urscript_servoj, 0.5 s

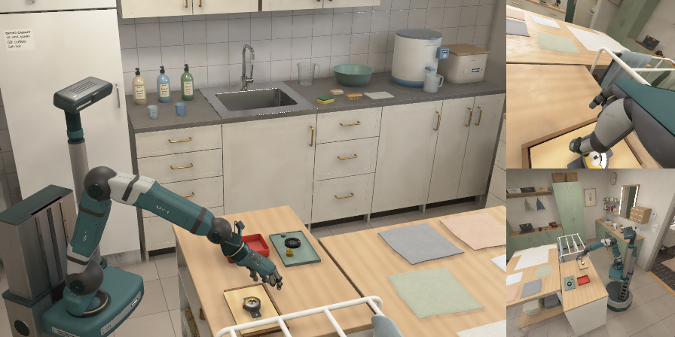R joints -18 10 108 21 31, 590 200 87, 4 34 -94, 99 -11 0, 44, tips 15 6 124, 15 87 126, 6 44 74. Torso joints 476. Base. Camera 1115 -1051 1104, -38 82 -42, 91 42 0
servoj([-0.3074, 0.1701, 1.8787, 0.3684, 0.5380])
rq_move(138)
set_thumb([0.015, 0.006, 0.124])
set_index([0.015, 0.087, 0.126])
set_middle([0.006, 0.044, 0.074])
set_torso([0.476])
set_base([0.000, 0.000, 0.0000])

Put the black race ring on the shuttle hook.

servoj([-0.4403, 0.2545, 1.7400, 0.4811, 0.2778])
set_base([0.000, 0.000, 0.0002])
